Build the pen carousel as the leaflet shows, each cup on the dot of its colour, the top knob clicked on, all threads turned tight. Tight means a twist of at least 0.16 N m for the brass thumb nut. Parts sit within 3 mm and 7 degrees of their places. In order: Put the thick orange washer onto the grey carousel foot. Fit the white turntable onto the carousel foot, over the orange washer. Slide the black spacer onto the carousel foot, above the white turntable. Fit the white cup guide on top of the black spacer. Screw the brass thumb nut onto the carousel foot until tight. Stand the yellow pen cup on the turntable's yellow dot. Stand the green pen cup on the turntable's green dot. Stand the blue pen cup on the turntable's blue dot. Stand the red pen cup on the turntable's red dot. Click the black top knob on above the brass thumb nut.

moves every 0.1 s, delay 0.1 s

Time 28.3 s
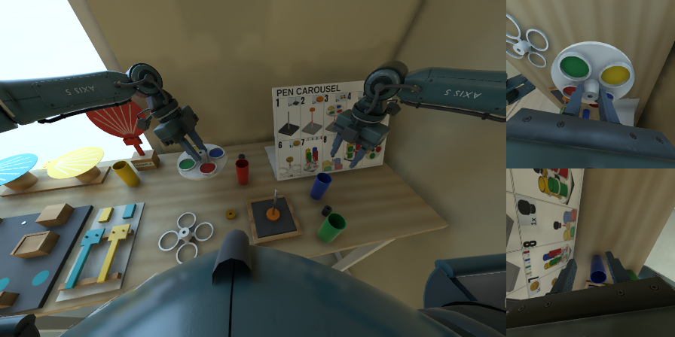C547 R565588341500600500559500419054e617523288 L462586342540591491521500598028e393528291 E495547

L531482484500468500500e500476494
L532483484499467499500e505472496
L532483483499467499500
L531482483499468499500
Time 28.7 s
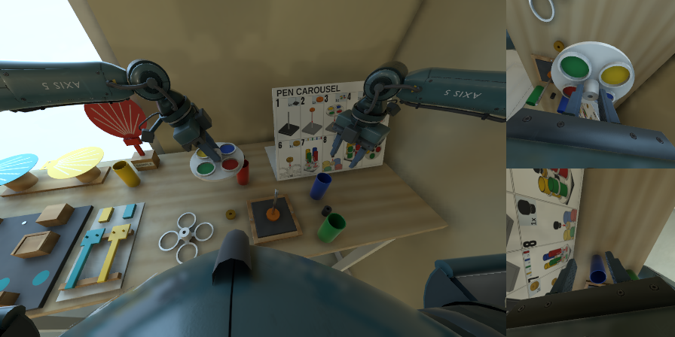C547 R565588341500600500559500419054e617523288 L475579335539591511474500597028e392518288 E495547

L531482483499468499500
L530484483499468499500
L528487484500469499500
L522495488500476499500
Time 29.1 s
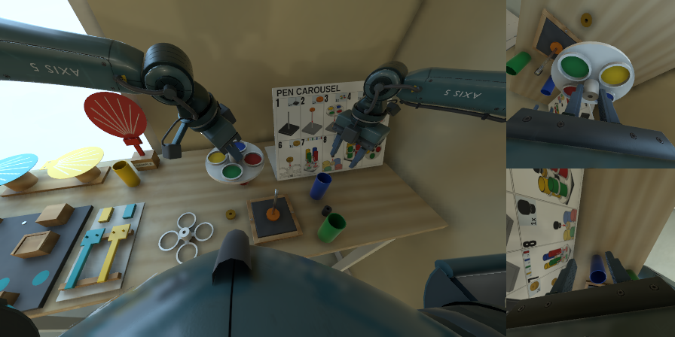C547 R565588341500600500559500419054e617523288 L489571328530591528433500574028e402504289 E495547

L514504492499484500500
L506508496499492500500
L502506499
L500503500
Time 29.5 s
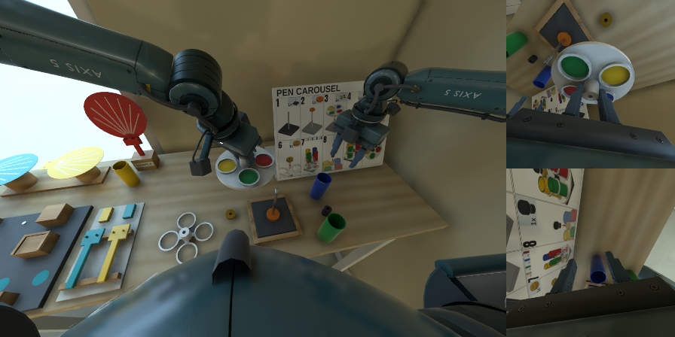C547 R565588341500600500559500419054e617523288 L494573325524591533419500559028e412497291 E495547

L500501500
hold
L500500500
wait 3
L507500494
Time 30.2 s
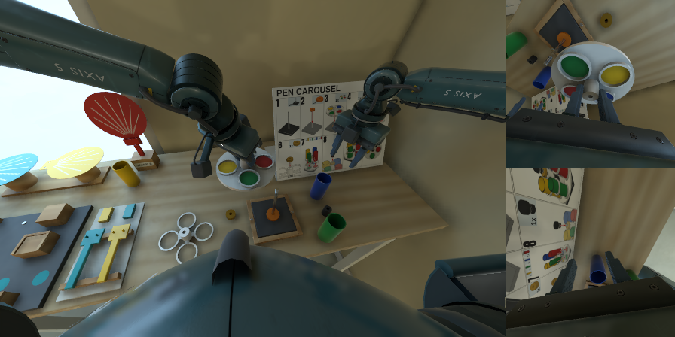C547 R565588341500600500559500419054e617523288 L494574326524591533419500559028e413497291 E495547

L515500487500499500500
L523499481e523489503
L528499478e529488503
L530500476e531491503
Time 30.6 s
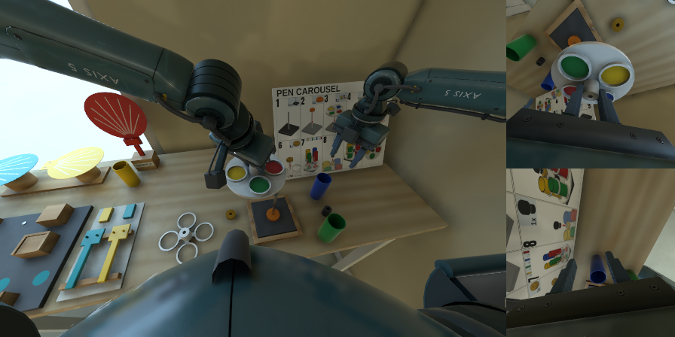C547 R565588341500600500558500419054e617524288 L501574320523591533419500558028e419495292 E495547

L528501478e529493502
L520502484
L511504491
L504503496
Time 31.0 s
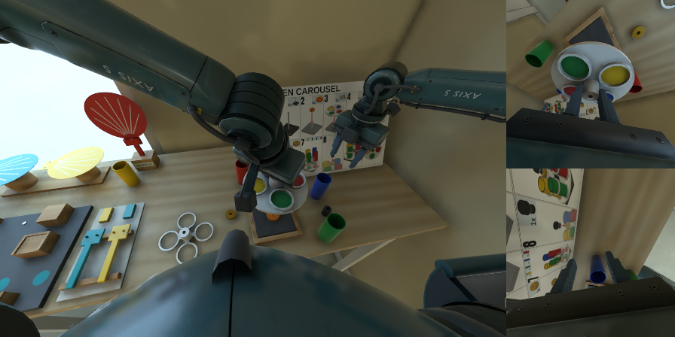C547 R565588341500600500559500419054e617523288 L511574312523591533418499558028e431492293 E495547

hold
hold
L500500500
L500502500
L500504500
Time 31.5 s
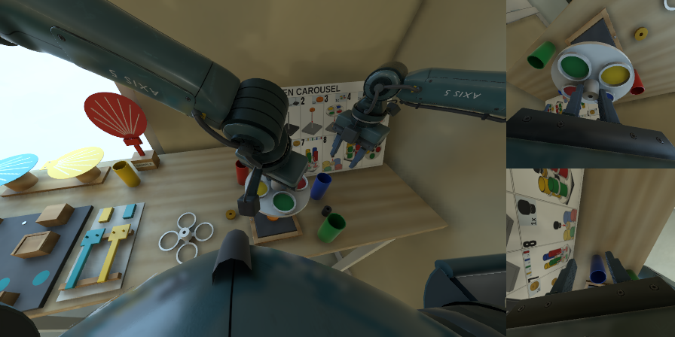C547 R565588341500600500559500419054e617523288 L512575311523591533419500558028e432492294 E495547

L500504500
L500504500
L500505500
L500500500
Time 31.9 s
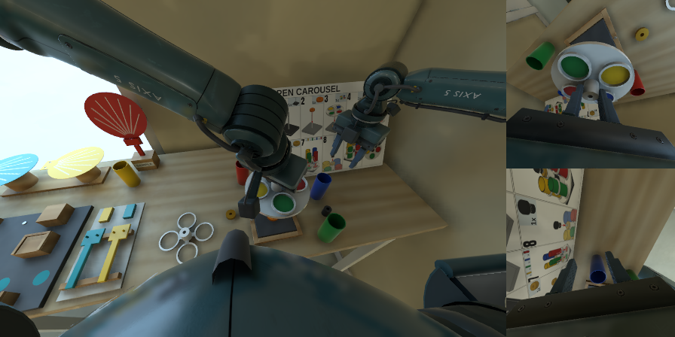C547 R565588341500600500559500419054e617523288 L512576311524591534419500558028e433492294 E495547

hold
hold
hold
hold
hold
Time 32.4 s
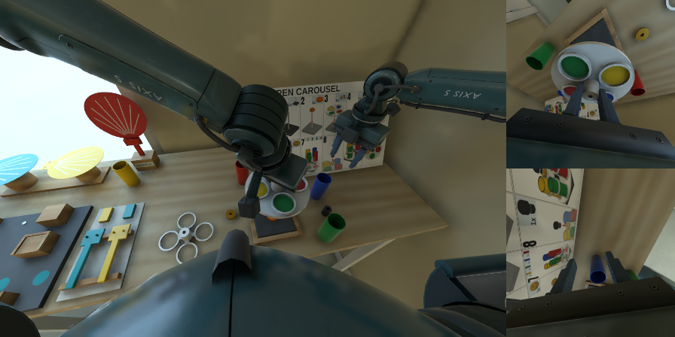C547 R565588341500600500559500419054e617523288 L512576311524591533419500558028e433493294 E495547

hold
L500502499
L500504499
L500506500499500500500
L499506500
L499506500
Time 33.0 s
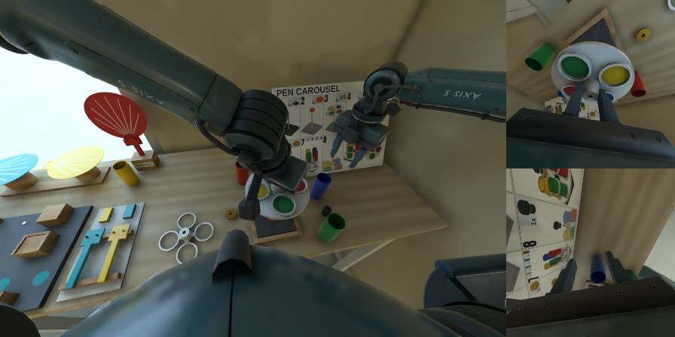C547 R565588341500600500559500419054e617523288 L512578311524591533419500558028e433493295 E495547

L500506499
L500505499
L499505500
L499505500
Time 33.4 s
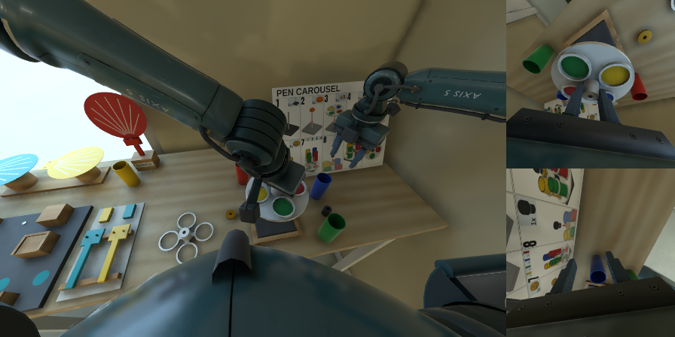C547 R565588341500600500559500419054e617523288 L513581311524591533419500558028e434494296 E495547

L499505499
L499505499
L499505500
hold
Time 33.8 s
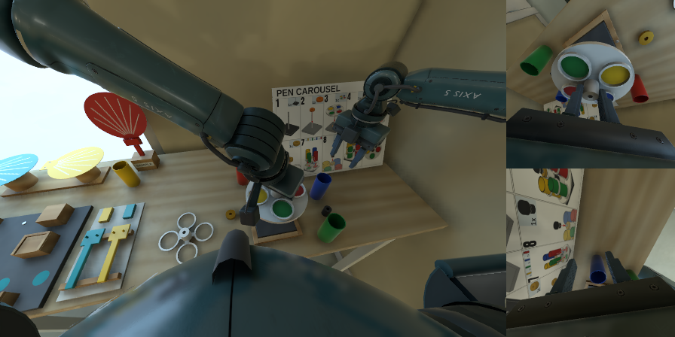C547 R565588341500600500559500419054e617523288 L512583311524591533419500558028e435495296 E495547

hold
L499502499
L499510499
L499520500
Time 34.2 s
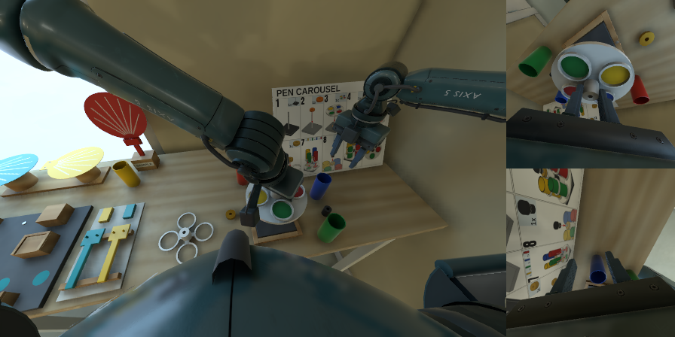C547 R565588341500600500559500419054e617523288 L512584311524591533419500558028e435496297 E495547

L499529500
L499534500e513517510
L499535500e513518510
L499532500e511520510
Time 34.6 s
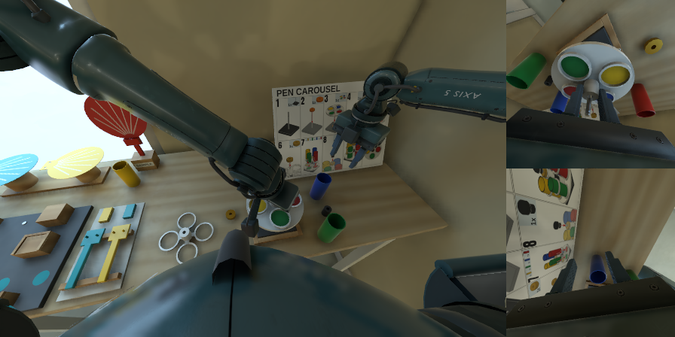C547 R565588341500600500559500419054e617523288 L513595311524591533419501558028e439502301 E495547

L499524500e508516507
L499514500
L499506500
hold
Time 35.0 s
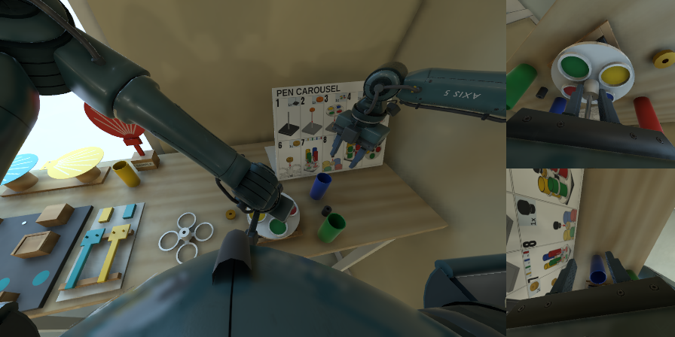C547 R565588341500600500559500419054e617523288 L512606311524591533419501558028e442509304 E495547

hold
L499500500500500500516
hold
L500500500
